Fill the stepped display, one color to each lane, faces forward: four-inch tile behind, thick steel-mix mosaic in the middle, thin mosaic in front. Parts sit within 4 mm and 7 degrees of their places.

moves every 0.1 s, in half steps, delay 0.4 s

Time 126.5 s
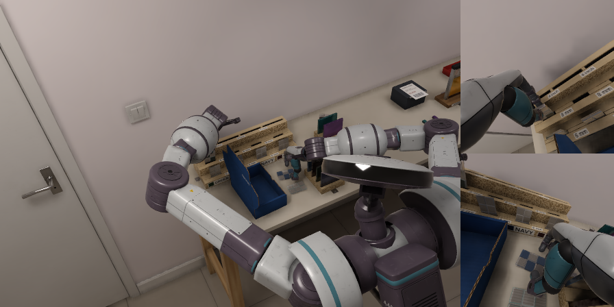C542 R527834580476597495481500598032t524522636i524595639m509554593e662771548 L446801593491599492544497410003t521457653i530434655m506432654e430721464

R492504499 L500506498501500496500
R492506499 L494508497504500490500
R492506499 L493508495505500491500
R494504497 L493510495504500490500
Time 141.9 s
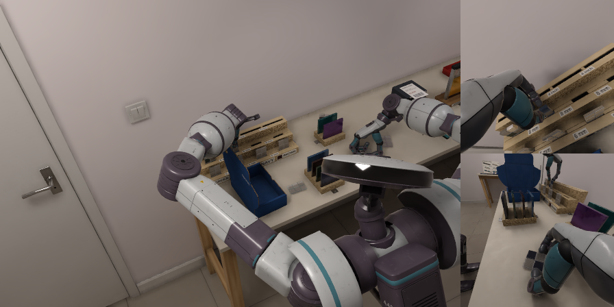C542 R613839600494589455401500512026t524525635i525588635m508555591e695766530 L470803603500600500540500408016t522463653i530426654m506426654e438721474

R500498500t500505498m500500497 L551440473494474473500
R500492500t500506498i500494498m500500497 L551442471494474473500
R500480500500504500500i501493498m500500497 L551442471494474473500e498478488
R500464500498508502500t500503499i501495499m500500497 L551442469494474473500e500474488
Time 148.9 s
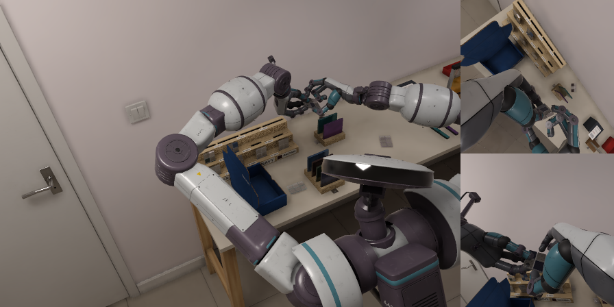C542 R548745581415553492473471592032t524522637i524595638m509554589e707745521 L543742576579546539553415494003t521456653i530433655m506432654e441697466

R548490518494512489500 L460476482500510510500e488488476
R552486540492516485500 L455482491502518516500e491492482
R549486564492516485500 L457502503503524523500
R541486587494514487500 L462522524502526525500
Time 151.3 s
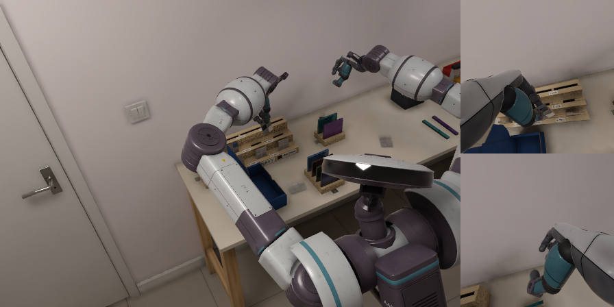C542 R585774658443582509509496599032t524522637i524595638m509554592e687744538 L505779605518598491563482424003t521456653i530433655m506432654e458707486

R510606528501504496500e478534511 L491560519505520519500
R508604526501504496500e474536512 L496552512504514513500
R506600525499506496500e470534514 L499534506503508509500
R499594518497510493500e465528515 L500516502501504504500
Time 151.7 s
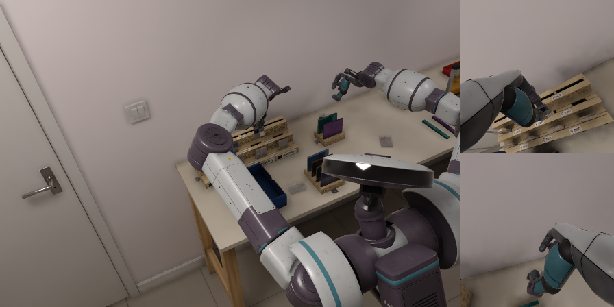C542 R587798664446583509511497599032t524522637i524595638m509554592e684752540 L499789613498600492549494413003t521456653i530433655m506432655e462711491

R492584511496512489500
R491558507496512489500
R493538503498510490500
R496518501499506494500
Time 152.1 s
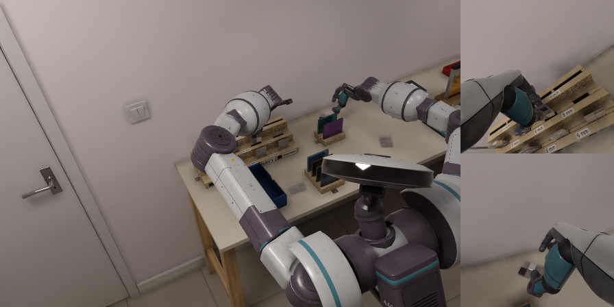C542 R589821670448585509514498599032t524522637i524595638m509554592e678759542 L497799615488599494541500409003t521456653i530433655m506431655e464715493

R498504500
hold
hold
hold
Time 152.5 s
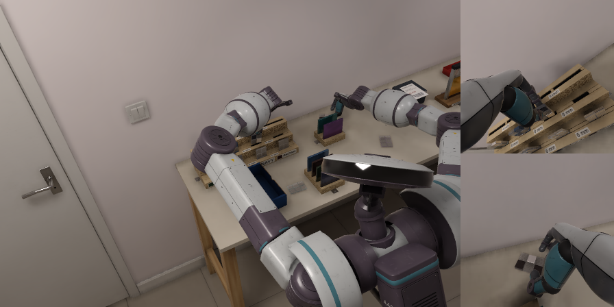C542 R587833671455589510522500598032t524522637i524595638m509554592e671763545 L497799615488599494541500409003t521456653i530433655m506431655e464715493

R496502501 L500504502498498502500
R492504501 L499508504498494502500
R491506503 L499510506
R493504503 L497510506
R494502501 L495510503
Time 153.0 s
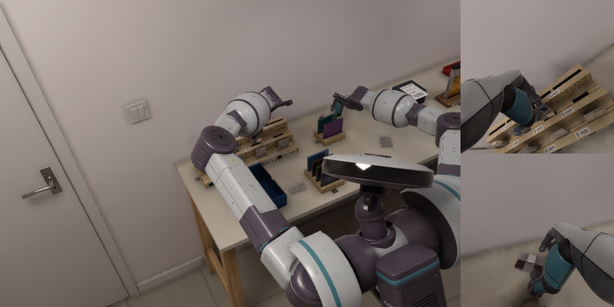C542 R587833671456589510522500597032t524522637i524595638m509554592e671763546 L497799615488599494541500409003t521456653i530433655m506431655e464715493

R494502499 L500506502
R492504501 L504502501
R491504503 L504502501502500498500
R491504503 L498506498503500494500
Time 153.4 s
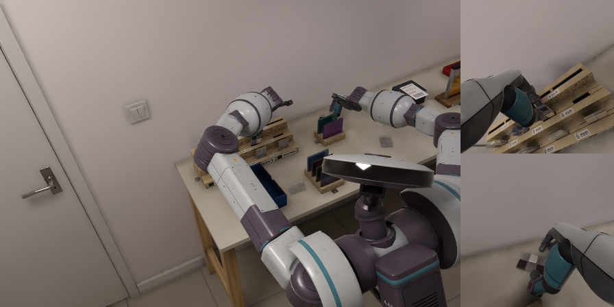C542 R586834671456589510522500598032t524522637i524595638m509554592e669764546 L497801616487599493543499410003t521456653i530433655m506431655e466717495

R492504501 L493508495504500490500
R492502501 L491510495504500490500
R494502501 L493510495504500490500e481504489
R496502501e495496503 L494510497504500490500
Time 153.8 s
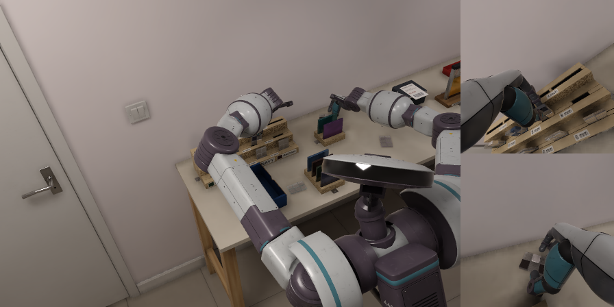C542 R584835672456589510522500598032t524522637i524595638m509554592e668765547 L498803616488599493543499410003t521456653i530433655m506431655e466718495

R496504501 L494508497503500492500
R493500503 L494506497503500492500
R494508499 L493512495503500494500
R498508502 L494510499
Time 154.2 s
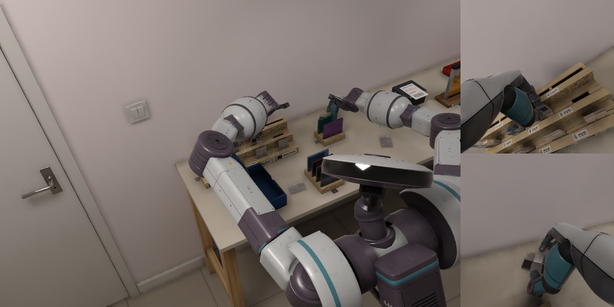C542 R582835672456589510522500598032t524522637i524595638m509554592e667765547 L496805615495600496543499410003t521456653i530433655m506432655e461719493

R500510500 L500506500
R502512500 L502506500t503485495
R500510500 L500508500
R498506500 L500508500
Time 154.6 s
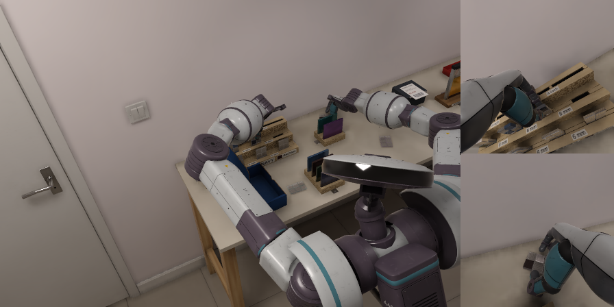C542 R581836672456589510522500598032t524522637i524595638m509554592e665765548 L495807615500600498543499410003t521456653i530433655m506432655e458721491

hold
R500504502t499500500
hold
Rt500502496i501498497 Lt502490497i499508497m500503498
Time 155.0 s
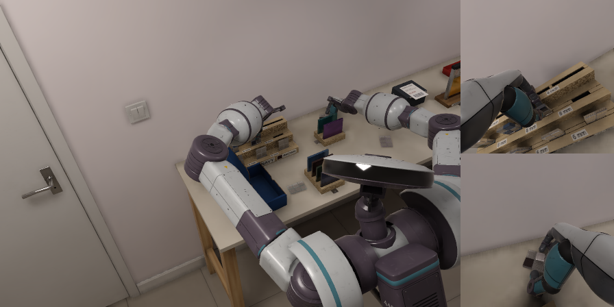C542 R581838672455589510522500598032t524522637i524595638m509554592e665766548 L495807615500600499543499410003t521456653i530434655m506432654e457721491

Rt500505497i501495497 L500504500t501497499i500502499m500501499
Rt500505497 L500500500t500501500i500499500m500499500
Ri500496499
Rt500500501i500499499 L500498498t500501500i500499500m500499500
Ri500497499 L500492498i500499500m500498500
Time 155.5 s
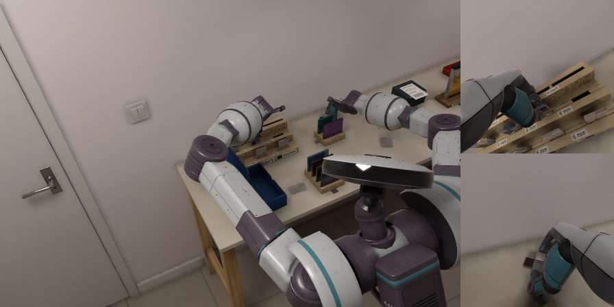C542 R581839672456589510522500598030t524523635i524593637m509554592e665766548 L495807615500600499543499410004t521457653i530434655m506432654e457721491

Rt500502501i501495499m500500497 L500484498t500503500i500497500m500496500
Rm500499496 L502470498500498498500t500507500i500491500m500492500
Rt500501500i500498500 L503460496499496494500t500510500i500487500m500489500e499482496
Rt500504497i500496499m500500496 L503448496496492487500t500510500i500487500m500489500e497478491
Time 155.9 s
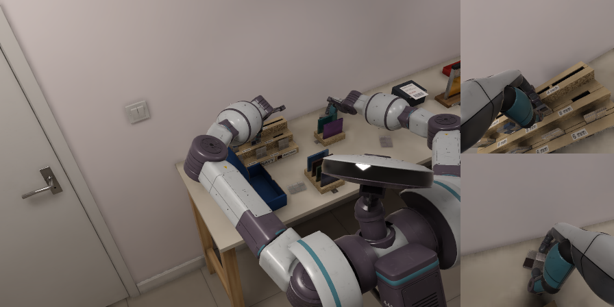C542 R581839672456589510522500598026t524526634i525590635m509554592e665766548 L495807615500600498543499410008t521459653i530432655m506430654e457721491

L505438497493486481500t500505500e501480496
Rt501504498m500501497 L512434500492480476500t500501500
Ri501495499m500501498 L519436505492478474500
R500498500t501505499i501494499m500501497 L527440506492478472500
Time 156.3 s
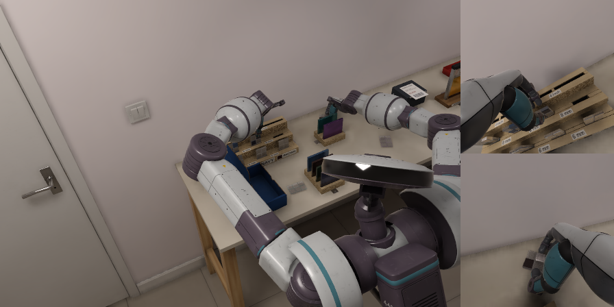C542 R581838672456589510522500598024t524526635i525588635m509553589e665766548 L496800614503600498545497411025t521466653i530421655m506421654e457719489

R500490500t500505498m500501497 L529440507492478472500t500499500
R500474500504500503500t500506498i501493498m500500497 L529440507492478474500e519488509
R500454498507500507500t500505498i501494498m500500497 L529440507492478474500e521486509
R501432494510500514500t500503499i501496499 L529438507492478472500e519490509
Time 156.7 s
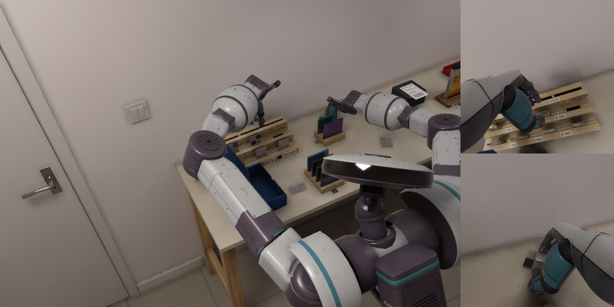C542 R581838672456589510522500598025t524526634i525588635m509554585e665766548 L500786614522597494556483419033t521469653i530416655m506416654e457715489

R496416487512500516500m500500499 L530440505490478472500e519494509
R487404482510498514500i500495499m500500501 L530442505492478472500e517494511
R479400477506498511500t500504498i500494498m500501500 L532452505492480472500e515496508
R476398474505500509500t500505498m500501499 L534478503492480474500
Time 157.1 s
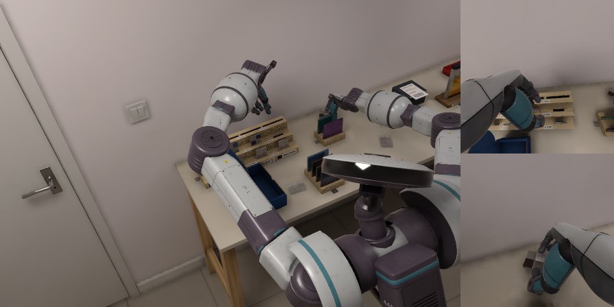C542 R581831672452587513522497597025t525527634i525588636m509555581e667764547 L507772615542591494564466431032t521468653i530416655m506416654e461713490

R476400472505500507500i501493497 L534506501493482477500
R476398474505498507500t500506498m500500498e517468495 L530520503495486483500
R478398474503498507500i501492497e515464494 L520522501498492490500
R476398472503500507500e513468494 L512512500499496494500
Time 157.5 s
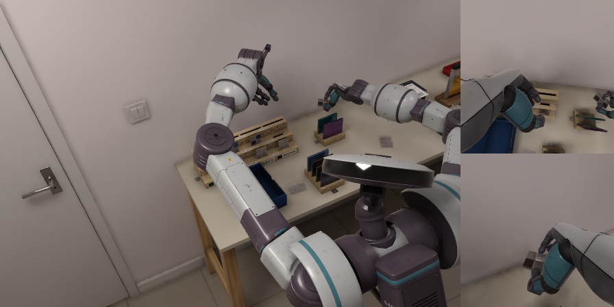C542 R578810668444581519523492597025t525527634i525588636m509555581e676759544 L515760617560580497565448444032t521468653i530416655m506416654e464712492

R472404469505500509500e509476497
R464424458508498511500e513488494
R454452444512498516500e518506489
R442480432517500521500e520520487
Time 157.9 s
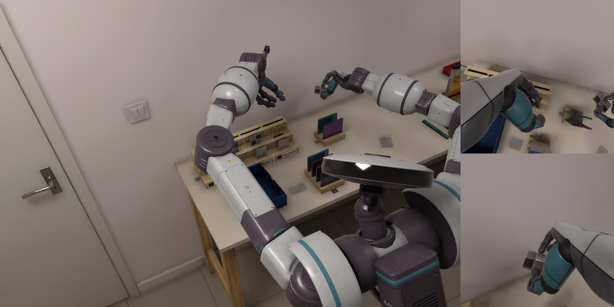C542 R572787662440577522523490597025t525527634i525588636m509556579e680753542 L521764617569572500564440452032t521468653i530416655m506416654e464715493

R433498425518500525500
R428510418518498525500 L500506500
R425506420520498527500
R429512422520498527500
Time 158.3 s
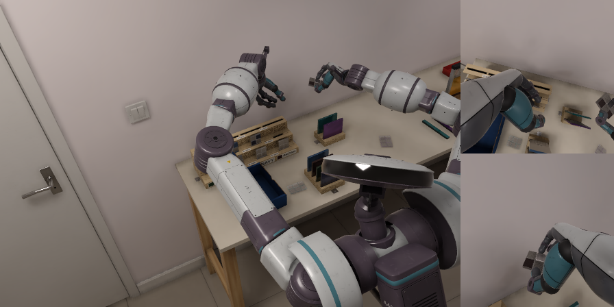C542 R563772652433569528524485596025t525527634i525588636m509556579e683751540 L521763617569572500564439453032t521468653i530416655m506416654e464716493

R433518425520498529500e484574496
R436522429521498532500e477582494
R441524436522498530500e471590491 L500500500
R455522453519500523500e473576492
